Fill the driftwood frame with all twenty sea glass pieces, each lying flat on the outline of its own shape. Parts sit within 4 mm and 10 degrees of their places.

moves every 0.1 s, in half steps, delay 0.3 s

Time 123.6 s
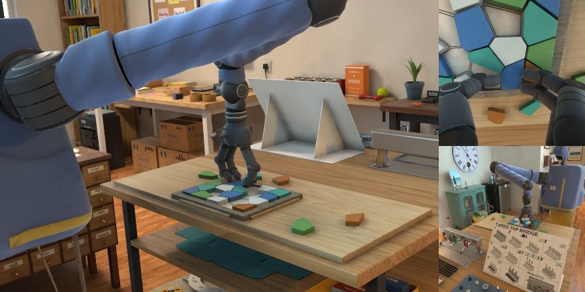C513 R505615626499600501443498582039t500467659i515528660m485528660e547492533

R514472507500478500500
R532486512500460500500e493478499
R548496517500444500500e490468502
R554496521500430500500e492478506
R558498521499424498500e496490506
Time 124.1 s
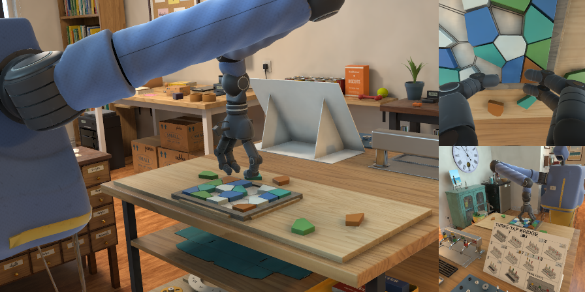C513 R507609626499600502436498577045t500465659i515533660m485533660e546489531

R560498520501424497500e495492509
R560498520502424499500e494490511
R561498522500422500500e495490518
R556508520499430498500e497496521
R543524515501446497500e499508522
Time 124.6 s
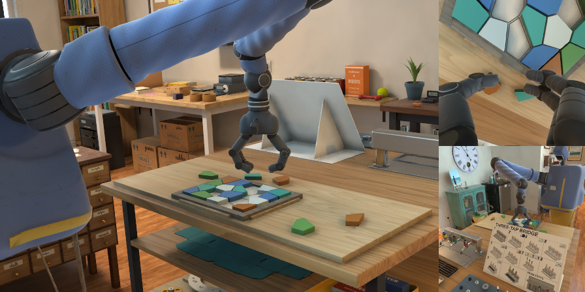C513 R523609632498600500403498522047t500465659i515534660m485534661e544483533

R525524511501466497500
R509510505501484497500
hold
hold
hold
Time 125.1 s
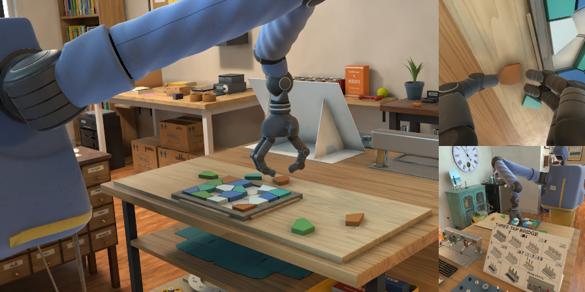C513 R536613636498600499406497466047t500465659i515534660m485534660e543482539

hold
R498512501
R496524502t500503500i500495500m500497500
R496520502t500510500m500490500
R498508501t500510500i500495500m500495500
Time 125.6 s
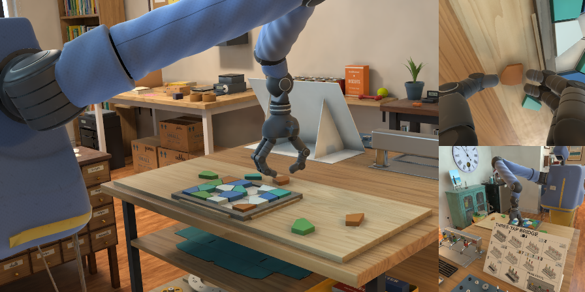C513 R537614636499600499407498464047t500465659i515534660m485534660e543482539

Rt500505500i500495500m500494500
Rt500501498i500498499m500498498
Rt500503497i500496498m500495498
Rt500506496i500495497m500494497
Ri500495498
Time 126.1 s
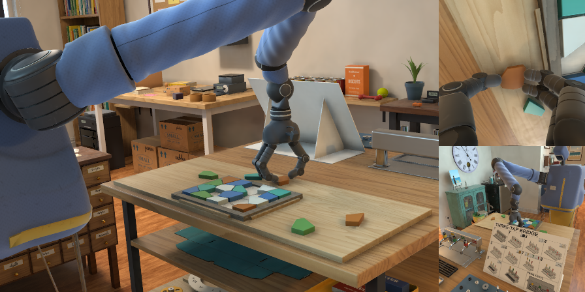C513 R537617637499600499407498464039t500469660i515530661m485531661e543484540

R497496499t500507497m500495498
hold
R498492501
R496476500500498500500
R494460496500494500500
R490454487500478500500
R482456475500458500500e488462479
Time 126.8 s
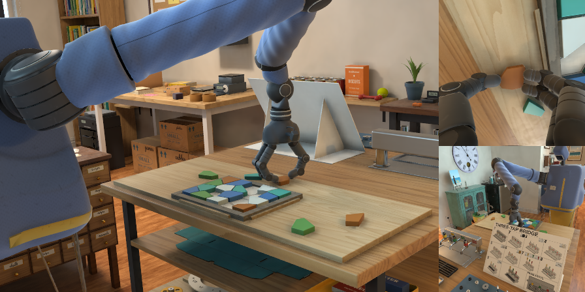C513 R537617636499600499407498464039t500468659i515530660m485530660e543484539

R473472462500436500500e488464475
R469488453500420500500e493474470
R467498447498414501500e507506459
R465498448498414501500e512516455
R467500447498414501500e504502461
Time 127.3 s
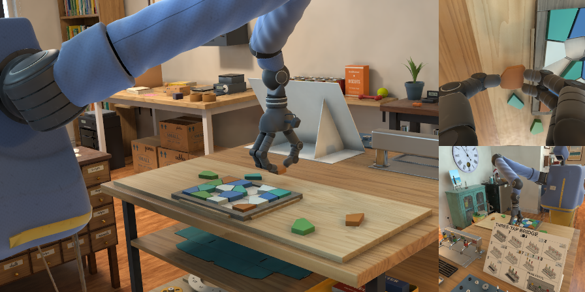C513 R533608631499600499423499437039t500468659i515530660m485530660e541475534

R466496450500414500500e496486464
R463496449500414500500e500498458
R465496448498414501500e510522451
R467498447498414501500
R470500450500416500500
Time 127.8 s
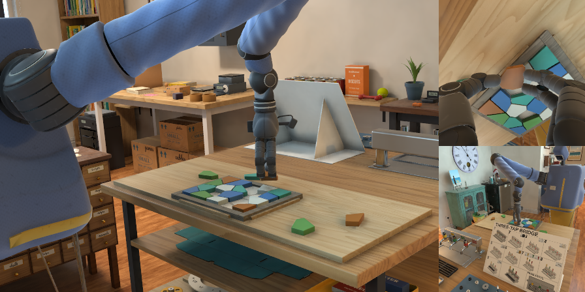C513 R524608616500600499496499400039t500468659i515530660m485530660e541474522

R474508459498432501500
R478516471498452501500
R487512486498474501500
hold
hold
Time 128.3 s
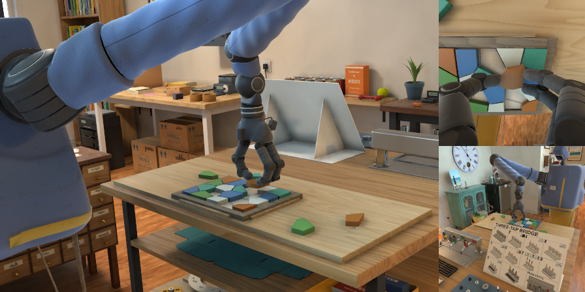C513 R516609602501600499567499426039t500468659i515530660m485530660e542476511

R496496502500502500500
hold
R497498499e499498498
R497502499500502500500
R496506500
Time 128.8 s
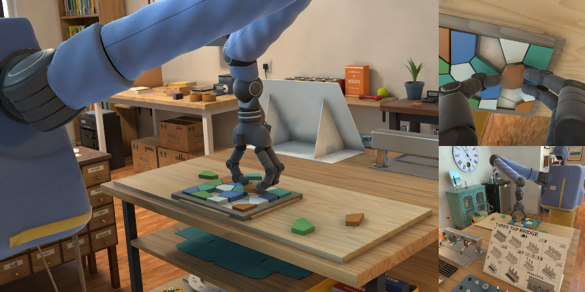C513 R515611601501600499575498434039t500468659i515530660m485530660e542477510

R497510499
R498514501t500505497i500497499m500496499
R498510501t500502499i500499500m500499500
R498504501t500499500i500501500m500501500
Rt500497500i500502500m500502500
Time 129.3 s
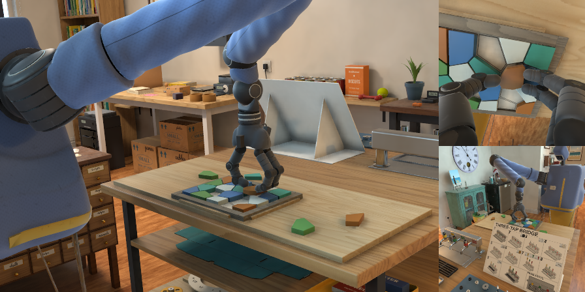C513 R514613600501600499575499433039t500468659i515530660m485530660e542477511

R496496500i500503500m500503500
R496494500
R498490501
R499478503
R499466507500498500500t500498500i500502500m500502500
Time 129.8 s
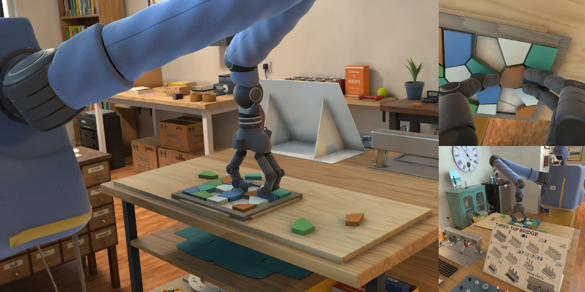C513 R514615601501600499575499433043t500466659i515531660m485531660e543478511

R497472528499486498500
R499486554499474498500i500502500e498490547
R499496582500460500500e495490575
R498498600500450500500e492490592
R498498605500446500500e489494595
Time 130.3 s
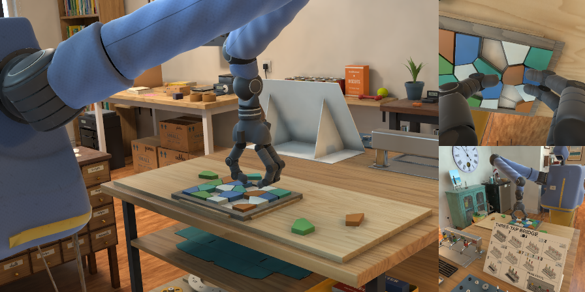C513 R515609603501600499578498437047t500465659i515534660m485534661e542475513

R498498605502446499500e488498592
R498498605502446499500e485500591
R499502602502448499500e482502590
R499516582502458499500
R498526558502470499500
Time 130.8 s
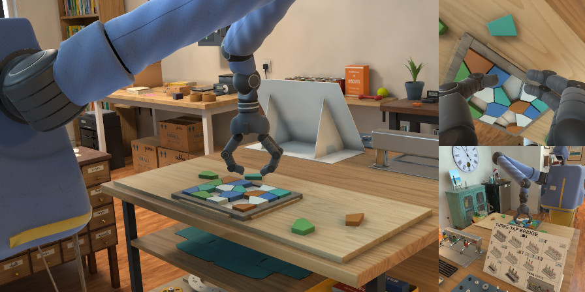C513 R515609629501600499598498478048t500464659i515535660m485535661e539472538

R498520529502484499500
hold
hold
R497496499
R498500501
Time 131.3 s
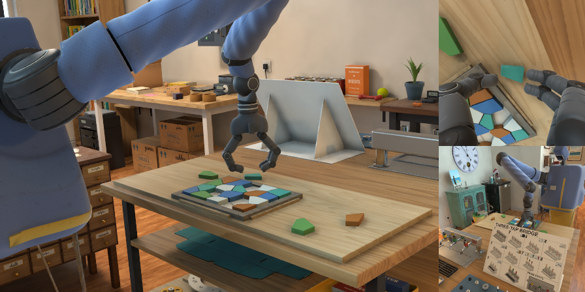C513 R515614649501600499599499513048t500464659i515535660m485535661e535474557

R498512501
R498522501t500504500i500496500m500496500
R498518501t500506500i500494500m500494500
R497506499t500501500i500499500m500499500
R497500499t500504500i500497500m500497500
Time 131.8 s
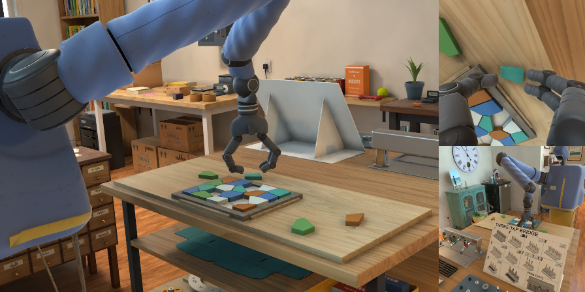C513 R516615649502600500599498513048t500464659i515535660m485535661e535475557

Rt500502499m500498499
Rt500504499i500496499m500496499
hold
hold
R498496501t500504498
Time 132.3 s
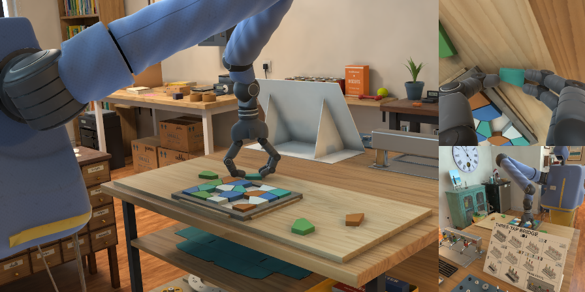C513 R516618649502600500599498513040t500468659i515531660m485531660e536477558

Rt500505498
R496492500500502500500
R496478500i500496498m500495498
R496462497500506500500t500506497i500495498
R493454486500524500500
R490456474500546500500
R488474464500568500500e510500464
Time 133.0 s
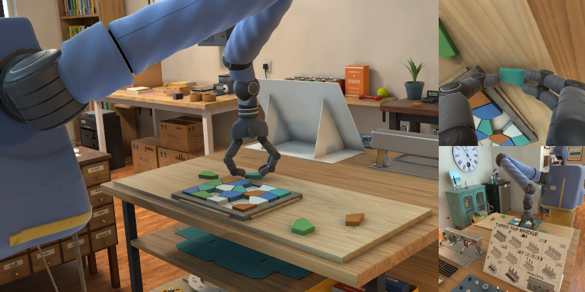C513 R516616649502600500599498512040t500468659i515531661m485531661e536475557

R486492456500584500500e513512465
R484498452498588501500
R483498450498590501500
R484498452500590500500
R484498452500590500500e515518457
